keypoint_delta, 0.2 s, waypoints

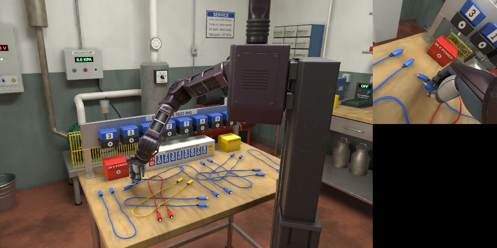R -210 542 1009, -2 100 -8, -54 5 84, 9, tips 14 27 104, 18 49 106, 3 48 105, -11 43 103, -24 44 92. Base. Camera 1414, 0 28 96, 100 0 0

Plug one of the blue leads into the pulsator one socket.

R502482530490494475510499465t501520493i499487495m500496498r501497498l500500500
